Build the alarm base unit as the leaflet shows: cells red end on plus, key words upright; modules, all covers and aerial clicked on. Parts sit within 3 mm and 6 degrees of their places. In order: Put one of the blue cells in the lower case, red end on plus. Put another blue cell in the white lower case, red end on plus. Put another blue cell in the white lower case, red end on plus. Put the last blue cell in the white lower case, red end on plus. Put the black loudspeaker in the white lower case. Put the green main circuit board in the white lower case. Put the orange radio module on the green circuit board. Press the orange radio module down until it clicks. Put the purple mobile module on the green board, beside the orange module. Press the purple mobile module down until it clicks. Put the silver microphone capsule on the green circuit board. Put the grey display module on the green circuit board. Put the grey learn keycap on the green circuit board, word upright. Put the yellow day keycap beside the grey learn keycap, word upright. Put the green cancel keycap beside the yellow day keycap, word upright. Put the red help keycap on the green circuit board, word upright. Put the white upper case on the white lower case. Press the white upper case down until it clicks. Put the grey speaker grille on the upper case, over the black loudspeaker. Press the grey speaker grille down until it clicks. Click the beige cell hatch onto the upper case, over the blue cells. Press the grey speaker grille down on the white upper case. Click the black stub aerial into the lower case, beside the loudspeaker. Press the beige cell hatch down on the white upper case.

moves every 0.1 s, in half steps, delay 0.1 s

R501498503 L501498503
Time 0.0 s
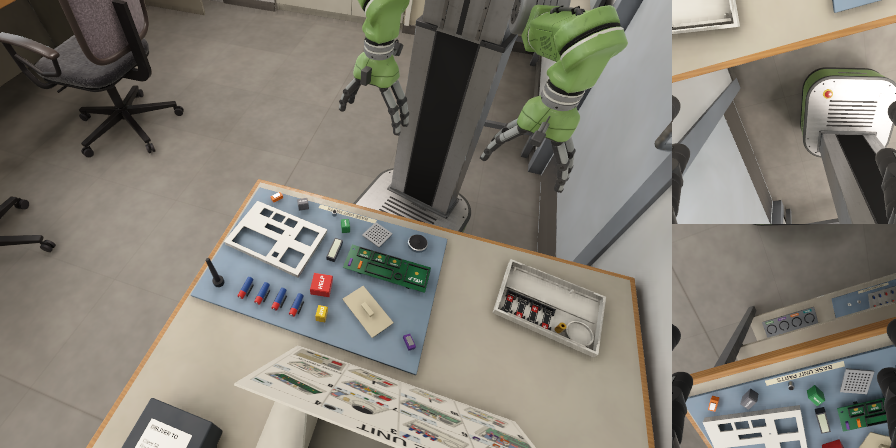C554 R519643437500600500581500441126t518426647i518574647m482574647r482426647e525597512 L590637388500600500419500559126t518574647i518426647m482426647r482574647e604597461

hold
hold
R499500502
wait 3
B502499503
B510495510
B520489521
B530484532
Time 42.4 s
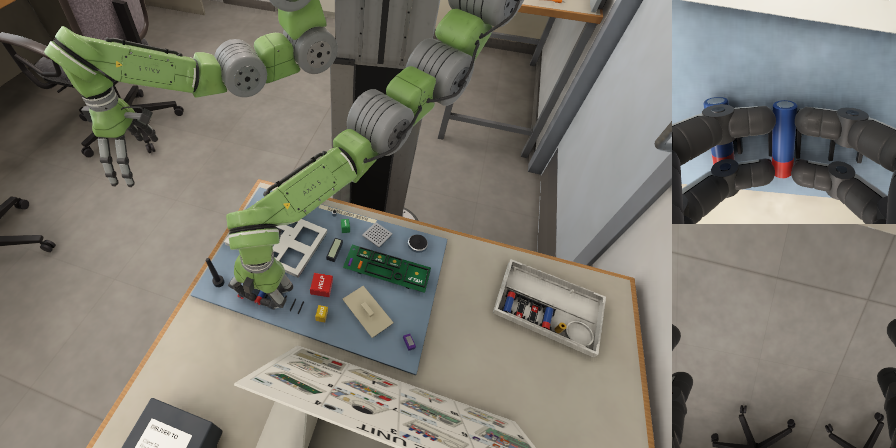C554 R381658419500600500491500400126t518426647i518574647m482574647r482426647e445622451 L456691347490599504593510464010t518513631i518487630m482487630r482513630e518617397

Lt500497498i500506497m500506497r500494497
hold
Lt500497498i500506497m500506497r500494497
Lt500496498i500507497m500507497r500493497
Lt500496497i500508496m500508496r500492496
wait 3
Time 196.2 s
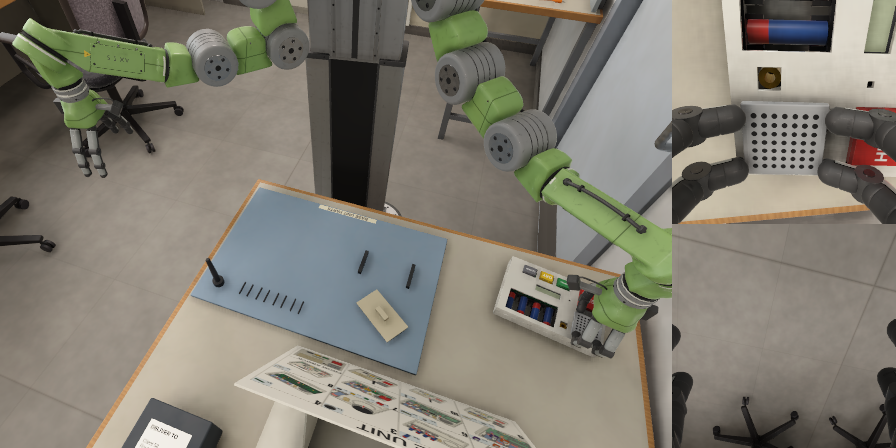C554 R363658426500600500491500400126t518426647i518574647m482574647r482426647e428620459 L618685322500600500549500587045t518531632i518470631m482470631r482530632e583624391

Lt500501501i500499500m500499500r500501500
Li500498500m500498500r500502500
Lt500502503i500497500m500497500r500503500
Lr500502500
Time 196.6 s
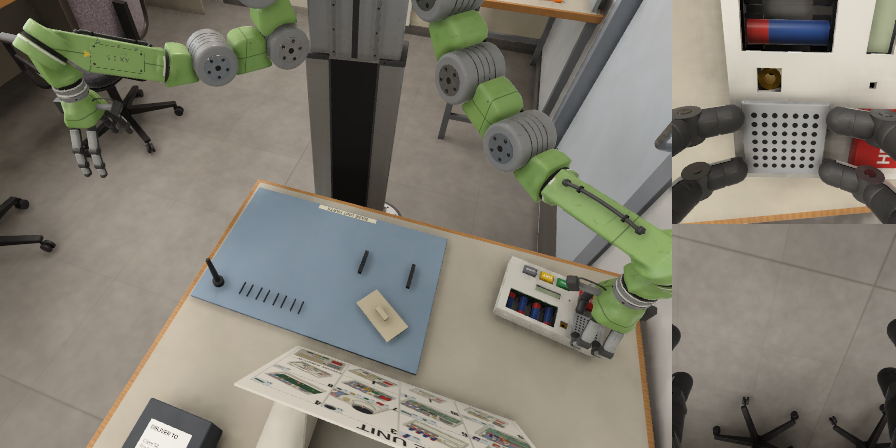C554 R363658426500600500491500400126t518426647i518574647m482574647r482426647e428620459 L618685322500600500549500587046t518532633i518469632m482469632r482531632e583624391

hold
hold
L501496503
L499494502
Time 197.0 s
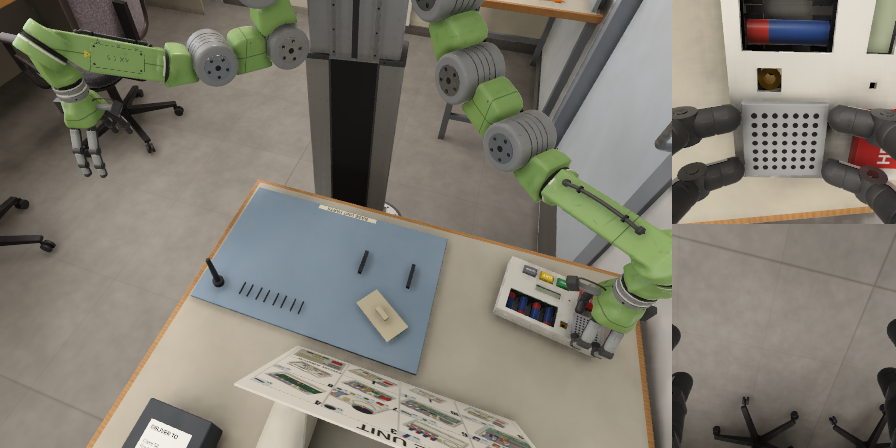C554 R363658426500600500491500400126t518426647i518574647m482574647r482426647e428620459 L618685322500600500549500587049t518533635i518468632m482468632r482532632e583624391

L499492502
L499492502t500498496i500503499m500503499r500498499
Lt500492495i500505499m500505499r500496499
Lt500491496r500496499
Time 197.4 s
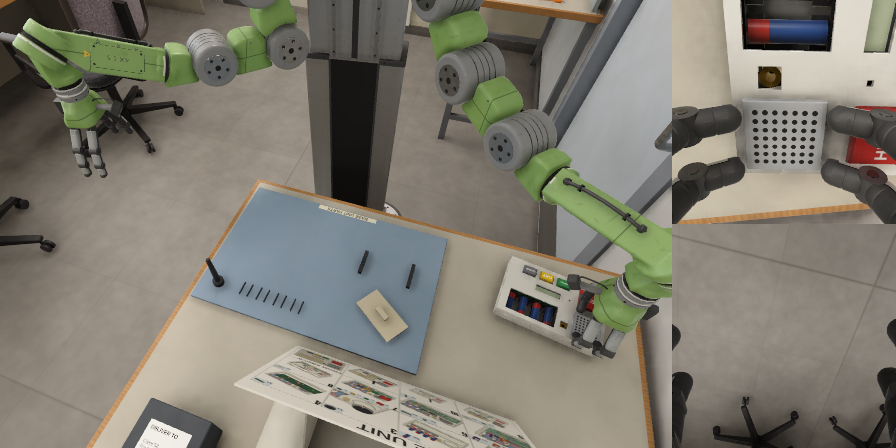C554 R363658426500600500491500400126t518426647i518574647m482574647r482426647e428620459 L618684322500600500549500587046t518531633i518469631m482469631r482531631e583624391

Li500505500m500505500r500495500
L501498503i500505500m500505500r500495500
Li500505500m500505500r500495500
L501502503t500498499i500506498m500506498r500494498
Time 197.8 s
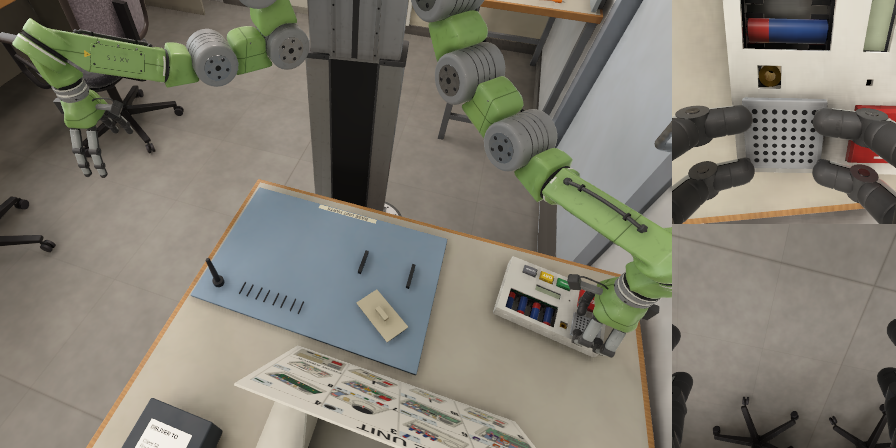C554 R363658426500600500491500400126t518426647i518574647m482574647r482426647e428620459 L618684322500600500549500587033t518523630i518475631m482475631r482526631e583624391

L499508502t500501500i500501500m500501500r500498500
L499514502t500500499i500505498m500505498r500495498
L499518502t500494497i500511495m500511495r500488495
L498522504t500500501i500498501m500498501r500501501
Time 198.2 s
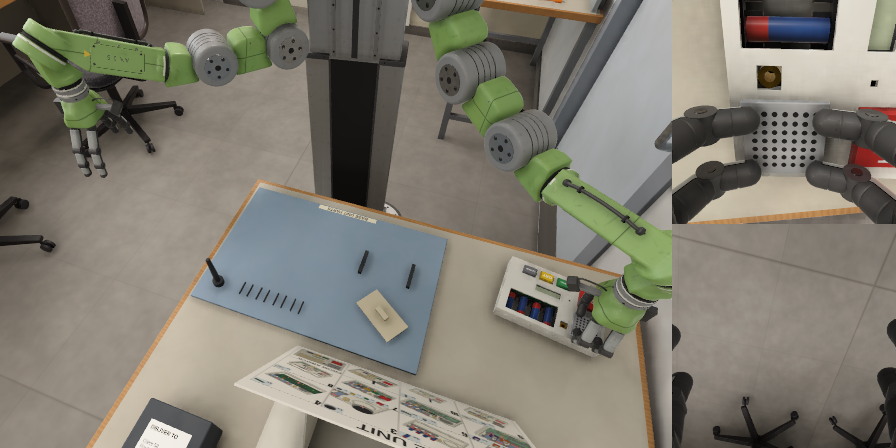C554 R363658426500600500491500400126t518426647i518574647m482574647r482426647e428620459 L619686322500600500549500587027t518523629i518480629m482480629r482521629e583624391

L498524504r500505503
L498524504t500504505i500490505m500491505r500510505
L498526504i500490505m500490505r500510504
Lt500504505i500491505m500491505r500509505
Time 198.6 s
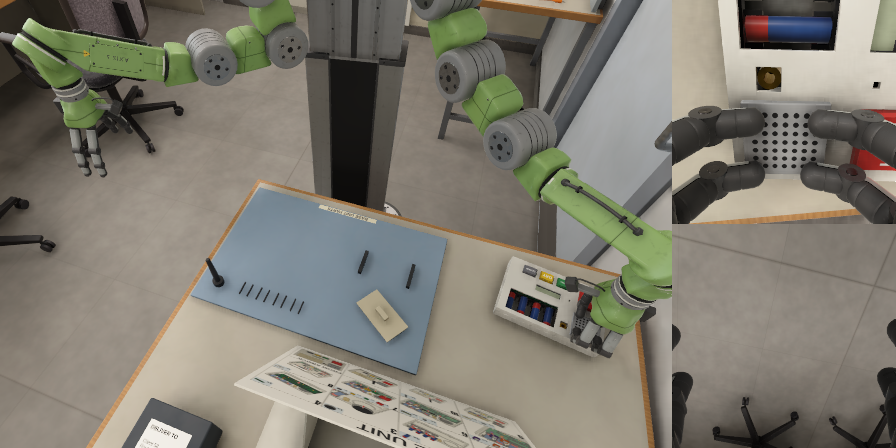C554 R363658427500600500491500400126t518426647i518574647m482574647r482426647e428620459 L618686322501600499549500587024t518520628i518481628m482480629r482519629e584624391

Lt500505505i500491505r500508504
Lm500492504r500508504
Lt501506505i500491505m500492504r500508504
L500520504
L499510506m500493504
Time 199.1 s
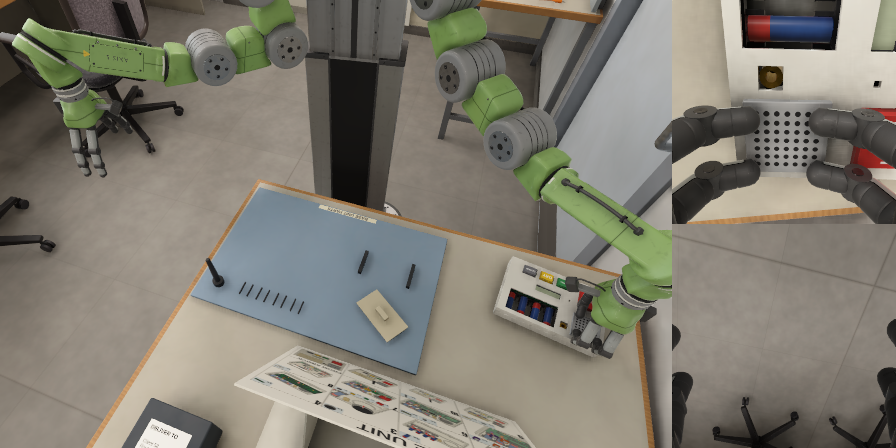C554 R363658427500600500491500400126t518426647i518574647m482574647r482426647e428620459 L618686322501600499549500587027t519521630i518478630m482477630r482523630e584624391

L497490507t500506504i500492504
L491470507502502501500i500494503
L469456506500504500500t499501500i500498501m500501500r500498500
L443456510500508500500t499494497i500496497m500496497r500503498
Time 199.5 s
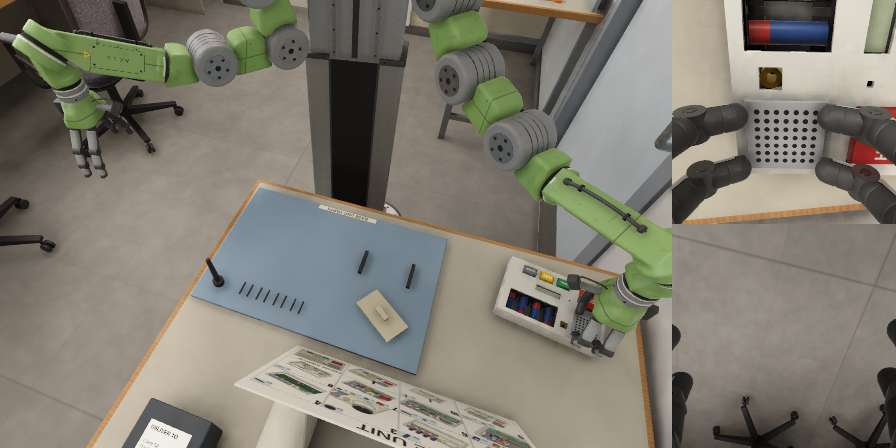C554 R363658426500600500491500400126t518426647i518574647m482574647r482426647e428620459 L618683322500600500549500587040t519527634i518471634m482471634r482529633e583624391

L413474515500512500500t500492497i500503497m500502497r500497498
Re498498499 L391492516502514501500t500495498i500508497m500507498r500492498e445534522
L377504516502516501500t500499499i500509499m500513499r500487499
L371506516501518503500t500500499i500512499r500494499
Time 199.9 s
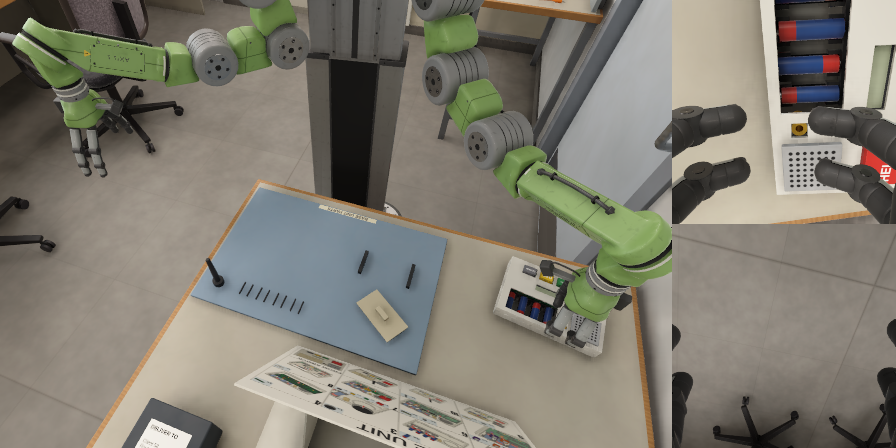C554 R363658426500600500491500400126t518426647i518574647m482574647r482426647e428620459 L601677325501600500556500583032t518520631i518472631m482473631r482526631e573629396

L371508516501518503500i500505500m500505500r500494500
L371508516502518501500t500505500i500505500m500503500r500497500
L372508519502518501500t500499498i500505497m500506497r500493497
L372506519501518503500t500499500i500502500m500501500r500499500
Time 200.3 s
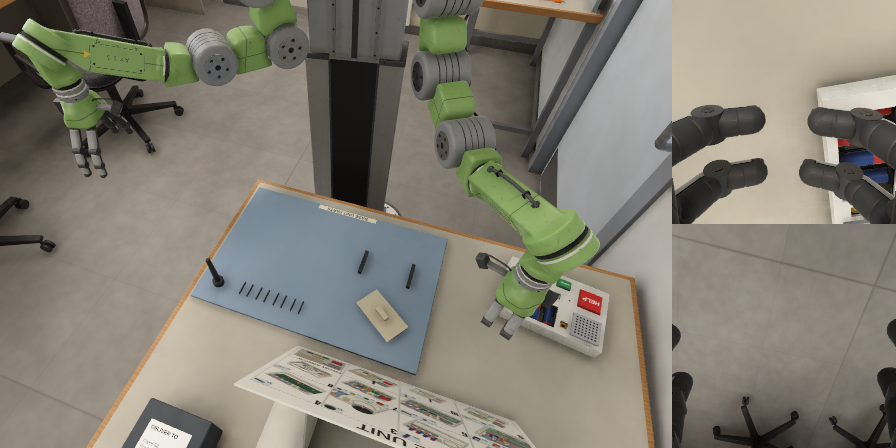C554 R363658426500600500491500400126t518426647i518574647m482574647r482426647e428620459 L573679328501600499567500575024t518522631i518482631m482483631r482517631e560634402

L370506518501518503500t500494500e451510513
L371508516501518503500t500497499i500503499m500503499r500497499e450508509
L374510515502516501500t500492497i500513494m500512494r500488494e451504507
L380508515502516501500t500499500i500501500m500501500r500499500e454502502
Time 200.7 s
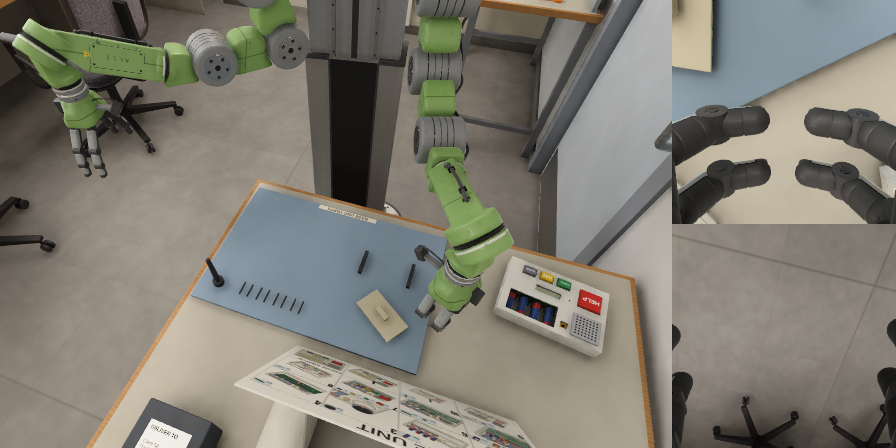C554 R363658426500600500491500400126t518426647i518574647m482574647r482426647e428620459 L545680331501600500576500565018t518518630i518484630m482485630r482515630e549636406

L400510515501514503500t500500502i500496502m500495502r500505502
L423512512499512502500
L453514508t500500501m500496502
L479510504501502503500
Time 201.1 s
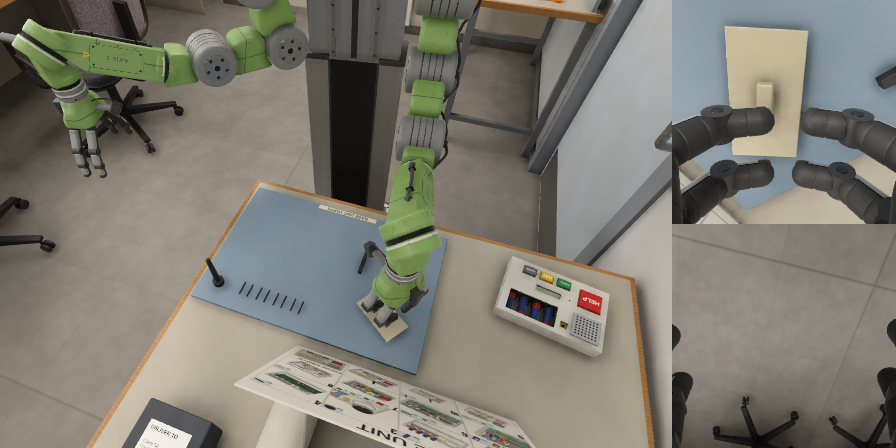C554 R363658426500600500491500400126t518426647i518574647m482574647r482426647e428620459 L522683334501600500582499557015t518516630i518486630m482485630r482514630e540637407

L493504501
hold
hold
hold
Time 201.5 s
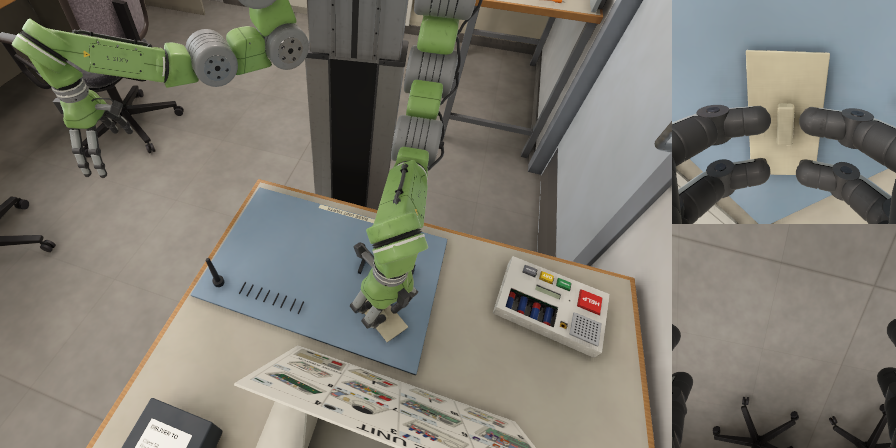C554 R363658426500600500491500400126t518426647i518574647m482574647r482426647e428620459 L519684334500600501583500556015t518516630i518484630m482484631r482516630e539637407

hold
L504500502
L506500502
hold
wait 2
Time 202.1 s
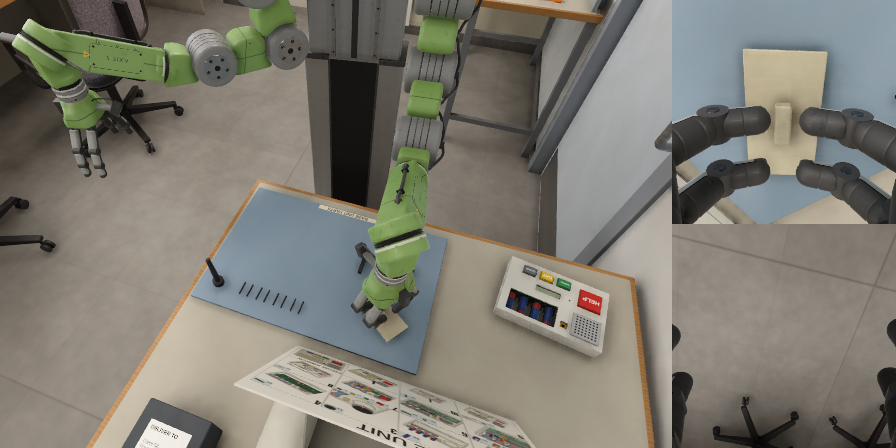C554 R363658426500600500491500400126t518426647i518574647m482574647r482426647e428620459 L520684334500600501583500556015t518516630i518484630m482484631r482516630e540637407

L502506501498502499500e499492502
L500514500
L500522500500502500500
L501528503t500498500i500502500m500502500r500498500
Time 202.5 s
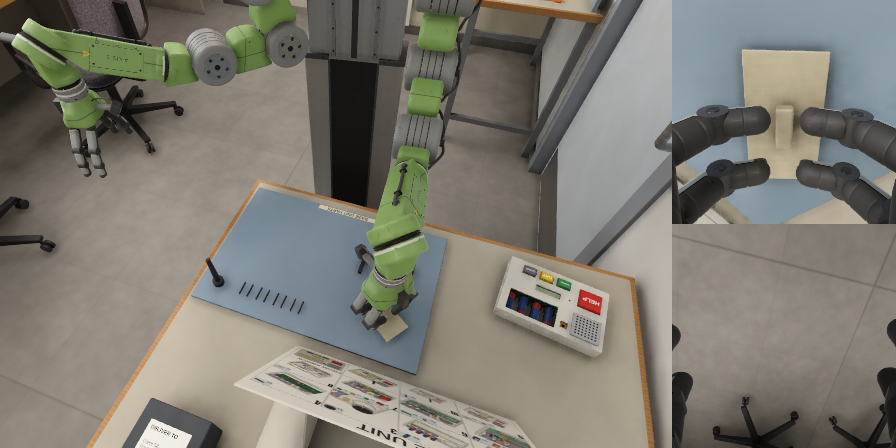C554 R363658426500600500491500400126t518426647i518574647m482574647r482426647e428620459 L519686334500600500583500555015t518516630i518484630m482484631r482516630e540636407

L502522501t500497499i500503499m500504498r500497499
L504516502t500499500i500501500m500502500r500498500
L502506501
hold
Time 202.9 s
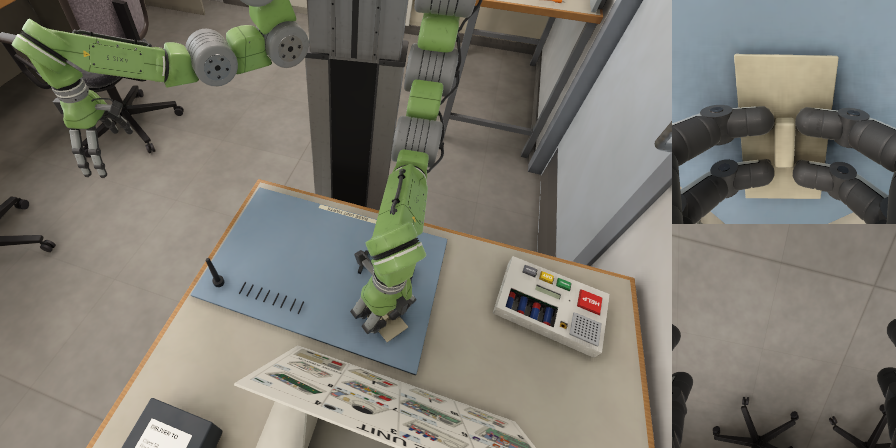C554 R363658426500600500491500400126t518426647i518574647m482574647r482426647e428620459 L520691334500600501584499555012t518514630i518486630m482487630r482514630e540638408

hold
Lt500498500i500502500m500503500r500498500
Lt500496500i500504500m500505500r500495500
Lt500496500m500505500
Lt500501500i500500501m500501499r500499500
Lt500499498i500503498m500504497r500497497
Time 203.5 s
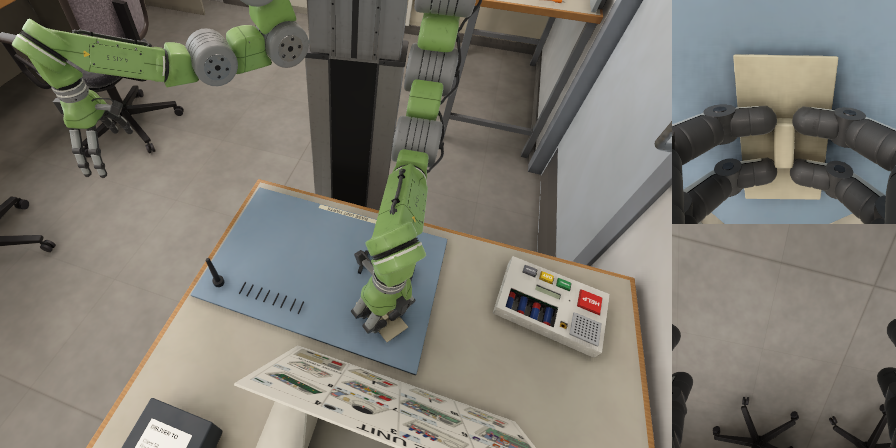C554 R363658426500600500491500400126t518426647i518574647m482574647r482426647e428620459 L520691334500600500584500555008t518512631i518488631m482488632r482512631e540638408

Lt500496497i500506496m500507495r500494496
Lt500495497i500508495m500509495r500492495
hold
Li500506497
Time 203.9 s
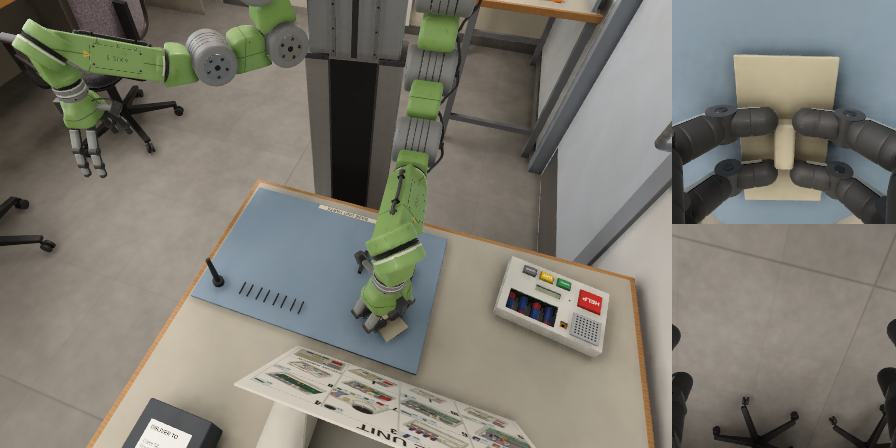C554 R363658426500600500491500400126t518426647i518574647m482574647r482426647e428620459 L520691334500600500584500555007t518512630i518489629m482489630r482512630e540638408

hold
hold
L508494501
L516488503500498500500
L538478503499494502500
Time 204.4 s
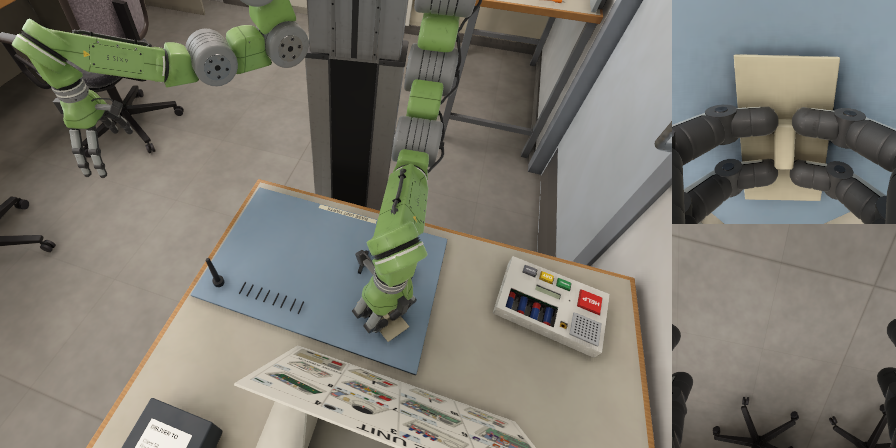C554 R363658426500600500491500400126t518426647i518574647m482574647r482426647e428620459 L521690334500600500584500555007t518512630i518489630m482489630r482512630e540638408

L560470502499490502500
L584464502500484500500
L600460502501482498500
L609462504501480498500
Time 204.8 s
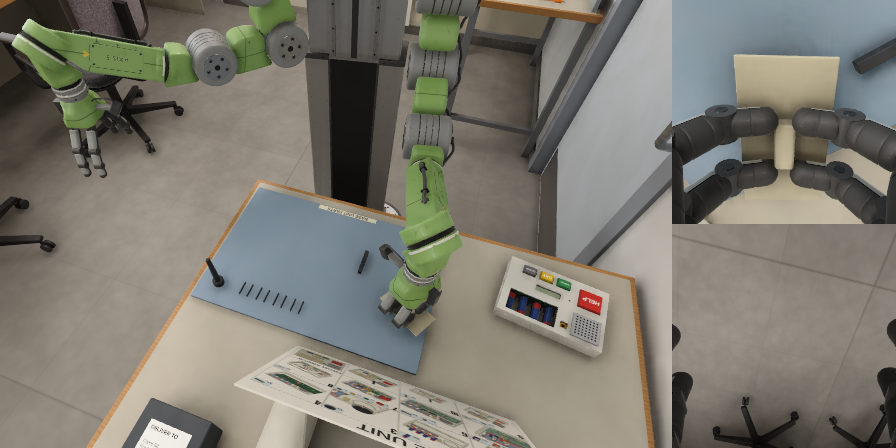C554 R363658426500600500491500400126t518426647i518574647m482574647r482426647e428620459 L535684334500600500578501563007t518512630i518489630m482489630r482512630e545637409

L612466503500480500500
L614474504500480500500
L615482502501480498500
L615494502501480498500
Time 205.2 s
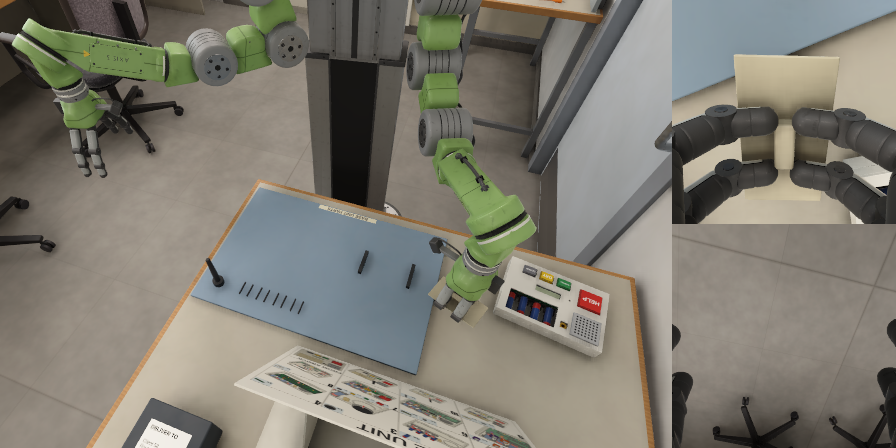C554 R363658426500600500491500400126t518426647i518574647m482574647r482426647e428620459 L559677335499600500568501574007t518512630i518489630m482489630r482512630e554634410

L615502502501480498500
L614508504500480500500
L608512503500480500500
L588514503499484497500
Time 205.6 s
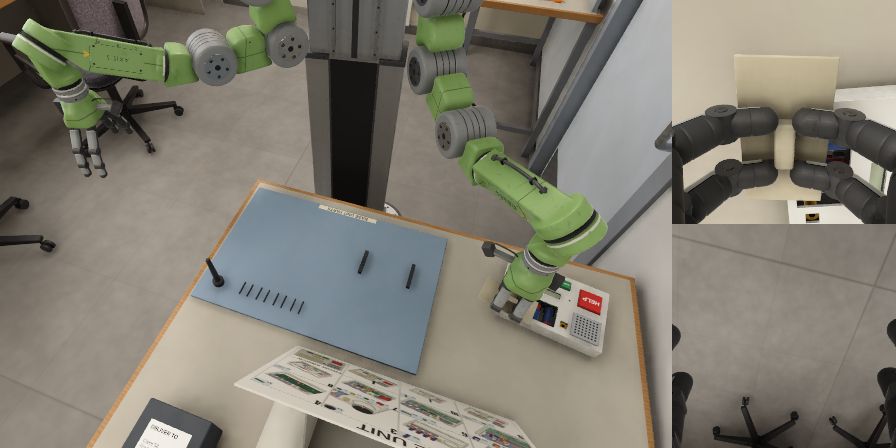C554 R363658426500600500491500400126t518426647i518574647m482574647r482426647e428620459 L584678335499600500556500583007t518512630i518489630m482489630r482512630e563632407

L565514502499488497500
L539512502
L516508503499496497500
hold
